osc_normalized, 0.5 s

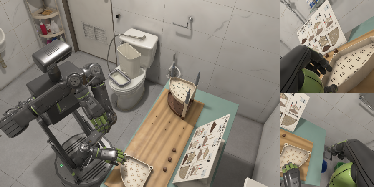R 426 -23 452, 0 0 -100, 100 0 0, 96, tips 15 -12 123, 21 106 124, 4 106 125, -13 107 122, -28 104 102. L 501 5 67, 40 36 -84, -65 -54 -54, 29, tips 15 -24 124, 21 -68 126, 4 -70 125, -13 -69 122, -27 -73 109. Base. Camera 992 -341 1338, -46 48 -75, 72 70 0

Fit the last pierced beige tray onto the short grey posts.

[0.000, -0.002, 0.000, 0.000, 0.000, 0.000, -1.00, 0.000, 0.000, 0.000, 0.000, 0.000, 0.000, 0.000, 0.000, 0.000, 0.000, 0.000, 0.000, 0.000, 0.000, 0.000, 0.007, 0.001, -0.183, 0.000, 0.000, 0.000, 0.78, 0.001, -0.048, 0.000, 0.000, 0.068, 0.001, 0.000, 0.053, 0.000, 0.000, 0.061, 0.000, -0.002, 0.053, 0.000, 0.000, 0.000, 0.000]
